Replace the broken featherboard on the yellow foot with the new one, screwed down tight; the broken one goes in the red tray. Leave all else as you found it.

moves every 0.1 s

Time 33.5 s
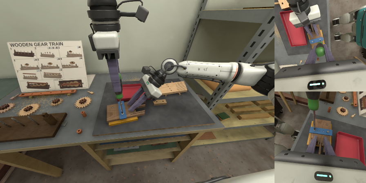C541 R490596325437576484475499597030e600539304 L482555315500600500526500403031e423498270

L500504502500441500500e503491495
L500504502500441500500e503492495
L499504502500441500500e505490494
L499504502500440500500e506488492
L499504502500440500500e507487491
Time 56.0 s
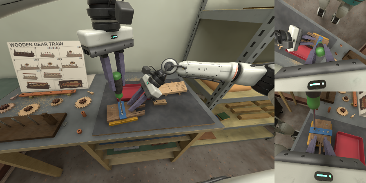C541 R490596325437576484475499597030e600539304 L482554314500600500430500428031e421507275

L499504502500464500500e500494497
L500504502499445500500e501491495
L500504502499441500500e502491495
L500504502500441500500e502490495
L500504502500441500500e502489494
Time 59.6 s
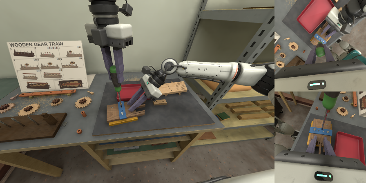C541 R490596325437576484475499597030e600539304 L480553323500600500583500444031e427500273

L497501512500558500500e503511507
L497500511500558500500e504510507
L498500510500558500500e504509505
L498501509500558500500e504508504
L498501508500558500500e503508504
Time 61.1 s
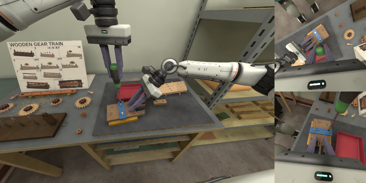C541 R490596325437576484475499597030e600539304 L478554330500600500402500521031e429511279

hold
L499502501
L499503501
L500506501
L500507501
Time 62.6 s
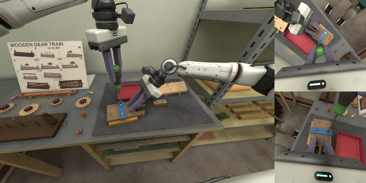C541 R490596325437576484475499597030e600539304 L478556330500600500461500408031e429509278

L500503502500442500500e501494497
L500503502500441500500
L500503502500441500500e501494497
L500503502500442500500
L500503502500442500500e502493497
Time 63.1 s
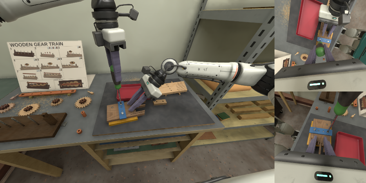C541 R490596325437576484475499597030e600539304 L478556330500600500565500424031e429505276

L500503502500441500500
L500503502500441500500e502493496
L500503502500442500500
L500503502500442500500e502492496
L500503502500441500500
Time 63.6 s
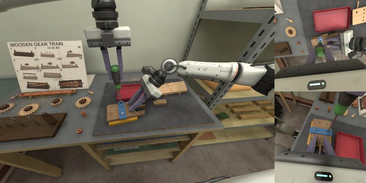C541 R490596325437576484475499597030e600539304 L478556330500600500597500525031e431501274

L500503502500441500500e503492495
L499503502500442500500
L499503502500442500500e503492495
L500503501500441500500
L500503501500445500500e505491494
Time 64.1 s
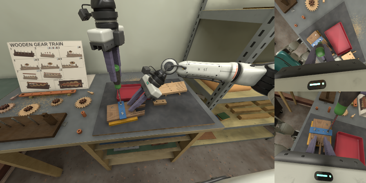C541 R490596325437576484475499597030e600539304 L478556330500600500521500598031e433497272

L500503501500467500500
L500503502500489500500
hold
L500504502500499500500
hold
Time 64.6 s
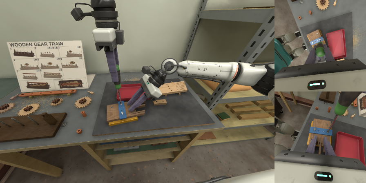C541 R490596325437576484475499597030e600539304 L478555330500600500501500600031e434495270

hold
L500499502500503500500
L500495502500510500500
L499495502500529500500
L499498501500547500500e496505504
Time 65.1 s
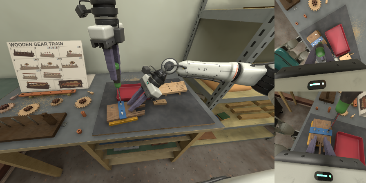C541 R490596325437576484475499597030e600539304 L478554330500600500532500595031e434496271

L500500501500555500500
L501501501499557500500e496509505
L500501501499558500500
L500501501500558500500e498507505
L500501501500557500500
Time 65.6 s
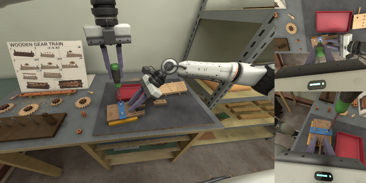C541 R490596325437576484475499597030e600539304 L478554330500600500599500514031e431500274

L500501501500557500500e498506503
L499501502500557500500
L499501501499557500500
L500501501499557500500e499505502
L500501501500557500500
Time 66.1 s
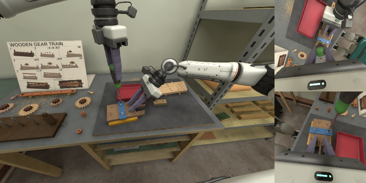C541 R490596325437576484475499597030e600539304 L478554330500600500558500418031e430504276

L500500501501558500500
L499501501500558500500e498506503
L500501501500557500500
L500501501500557500500
L499501501500557500500e500505502
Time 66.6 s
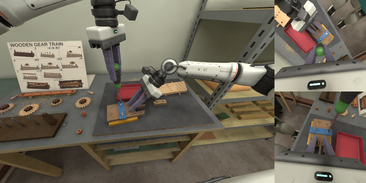C541 R490596325437576484475499597030e600539304 L478554330500600500453500412031e429508278

L499501501500557500500
L500500501500557500500e500504502
L500502501500558500500
L500505501500558500500e498506502
L499508501500553500500e497506502
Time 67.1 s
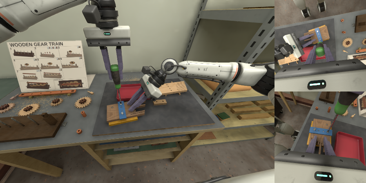C541 R490596325437576484475499597030e600539304 L478555330500600500400500502031e429511279

L499506501499532500500
L499504502499511500500
hold
L500504501500500500500
L500504501
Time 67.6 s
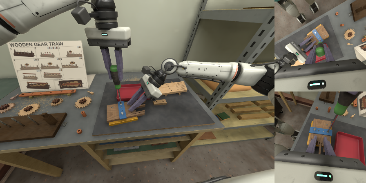C541 R490596325437576484475499597030e600539304 L478555330500600500402500521031e428512279

hold
L500504502499495500500
L500504502500474500500
L500504501500453500500e498497498
L500504501500443500500e499495498
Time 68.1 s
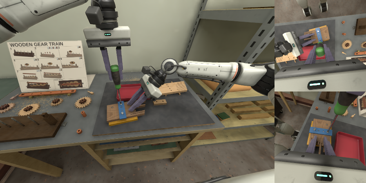C541 R490596325437576484475499597030e600539304 L478555330500600500403500474031e428511279

L500504502499441500500e500495498
L500504502499441500500e500495497
L500504501500441500500e500496498
L500504501500441500500e500496498
L500504502499440500500e501495498
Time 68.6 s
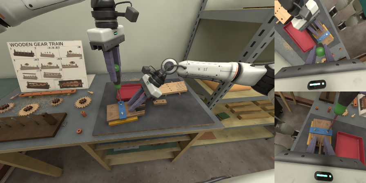C541 R490596325437576484475499597030e600539304 L478555330500600500481500402031e429508277

L500504502499440500500e502494498
L500504502500441500500e501494497
L500504502500441500500e501495497
L500504502500441500500e502495499
L500504502500441500500e502493498
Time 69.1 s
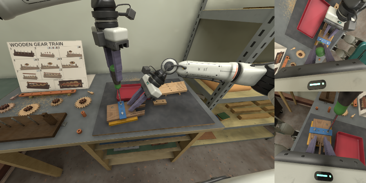C541 R490596325437576484475499597030e600539304 L478555330500600500579500439031e429505276

L500504502500440500500e502493497
L500504502500440500500e502493497
L500504502500441500500e502493496
L499504502500441500500e502493496
L499504502500440500500e503493496
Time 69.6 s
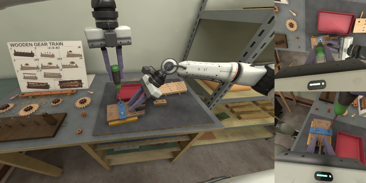C541 R490596325437576484475499597030e600539304 L478555330500600500589500545031e431500274

L499504502500440500500e503492495
L499504502500441500500e504492495
L499504502500441500500e504492495
L500504502500445500500e504492496
L500504502500465500500
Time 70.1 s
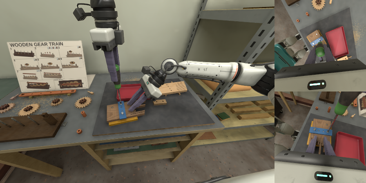C541 R490596325437576484475499597030e600539304 L478555330500600500507500600031e433496271

L500504502500487500500
hold
hold
L499500502500502500500
L499496501500508500500
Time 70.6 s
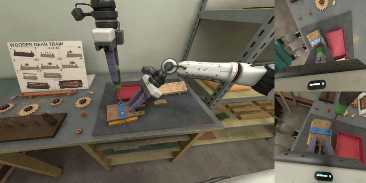C541 R490596325437576484475499597030e600539304 L478555330500600500506500600031e433496271

L499495501500527500500
L500497502500547500500e498506504
L500500502500556500500
L500501501500557500500e497507504
L500501501499557500500
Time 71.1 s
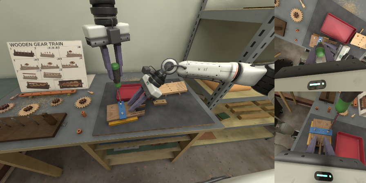C541 R490596325437576484475499597030e600539304 L478553330500600500583500555031e432498272

L500501501499557500500
L500501501500557500500e498506504
L500501501500558500500
L500501501500558500500e498506503
L500501501500557500500
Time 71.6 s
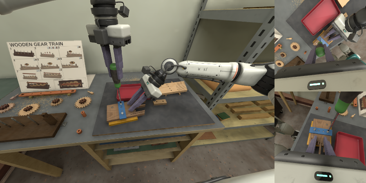C541 R490596325437576484475499597030e600539304 L478554330500600500587500450031e430503275

L500501501500557500500
L500501501500557500500e499505503
L499501501500557500500
L500501501500557500500
L500502501500557500500e500505503
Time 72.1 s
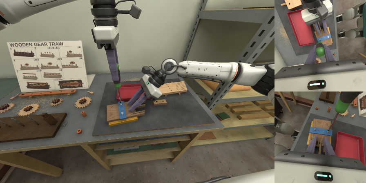C541 R490596325437576484475499597030e600539304 L478554330500600500495500400031e429507277

L500501501500558500500
L499500501500558500500
L499501501500557500500e499504502
L500501501500557500500
L500501501500557500500
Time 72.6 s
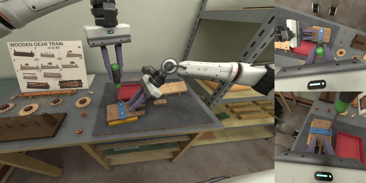C541 R490596325437576484475499597030e600539304 L478554330500600500409500459031e429510278

L500505501499557500500e499506502
L499508501500550500500e497505502
L499506501500509500500e497502500
L499504502499464500500e500499499
L500504502499445500500e501497499
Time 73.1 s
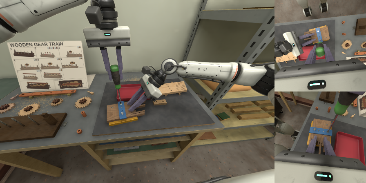C541 R490596325437576484475499597030e600539304 L478555330500600500404500474031e428511279

L500504501500441500500e500496499
L500504501500441500500e499496498
L500504502499441500500e501495498
L500504502499440500500e502495498
L500504502500440500500e501495498
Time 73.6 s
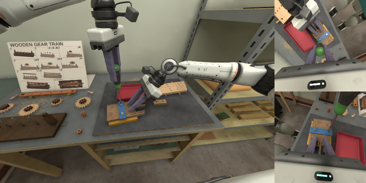C541 R490596325437576484475499597030e600539304 L478555330500600500481500402031e429508277

L500504502500441500500e501495498
L500504502500441500500e501495498
L500504502500441500500e501494498
L500504502500441500500e501493497
L500504502500440500500e502494497
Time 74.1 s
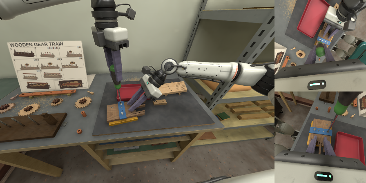C541 R490596325437576484475499597030e600539304 L478555330500600500580500439031e429505276

L500504502500440500500e502494497
L499504502500441500500e502494498
L499504502500441500500e502493497
L499504502500440500500e502493496
L499504502500440500500e503492496
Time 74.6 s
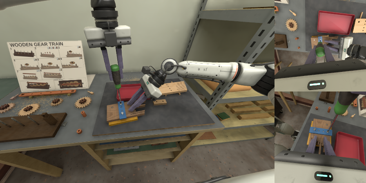C541 R490596325437576484475499597030e600539304 L478555330500600500589500545031e431501274

L499504502500441500500e503492496
L499504502500441500500e504492496
L499504502500440500500e504492495
L499504502500444500500e505492496
L500504502500465500500
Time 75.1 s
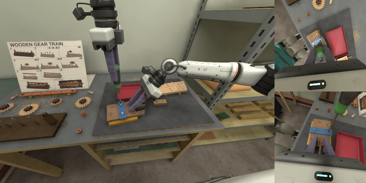C541 R490596325437576484475499597030e600539304 L478555330500600500507500600031e433496271

hold
hold
hold
L499500502500502500500
L499496502500508500500
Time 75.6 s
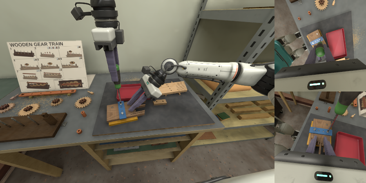C541 R490596325437576484475499597030e600539304 L478555330500600500506500600031e433496271

L499495502500527500500
L500498501500547500500e498505504
L500500501499555500500
L500501501499557500500
L500501502500558500500e497507504
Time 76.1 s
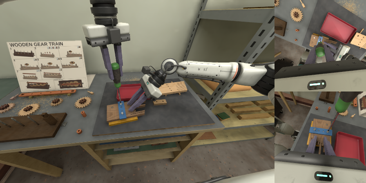C541 R490596325437576484475499597030e600539304 L478554330500600500583500555031e432499273

L500501502500557500500
L500501501500557500500
L500501501500557500500e498506503
L500501501500557500500
L500500501500558500500
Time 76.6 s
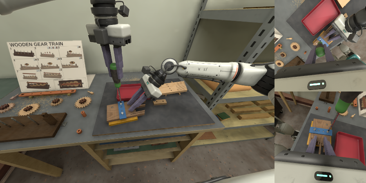C541 R490596325437576484475499597030e600539304 L478554330500600500587500450031e430503275

L499501501500558500500e499505504
L500501501500557500500
L500501501500557500500
L500501501500557500500e500505503
L500501501500557500500
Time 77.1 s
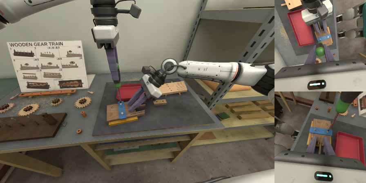C541 R490596325437576484475499597030e600539304 L478554330500600500495500400031e430507277

L500501501500557500500e500504502
L500501500500558500500
L499501501500558500500
L499501501500557500500e499504502
L500501501500557500500
